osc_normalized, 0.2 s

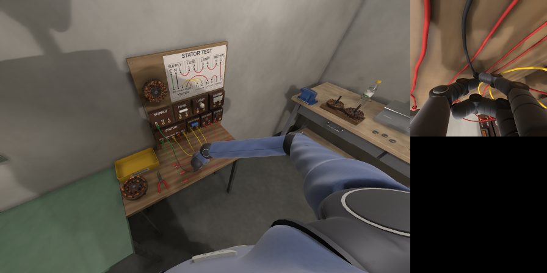R 778 -243 32, 63 -33 -70, 68 68 28, 0, tips 0 -10 173, 15 9 173, -15 -25 120. Base. Head -20 45. Camera 133 -34 931, 66 -23 -72, -34 -94 0

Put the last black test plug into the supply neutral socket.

[0.004, -0.001, 0.027, 0.000, 0.000, 0.000, 1.00, 0.000, 0.000, 0.000, 0.000, 0.000, 0.000, 0.000, 0.000, 0.000, 0.000, 0.000, 0.000, 0.000, 0.000]
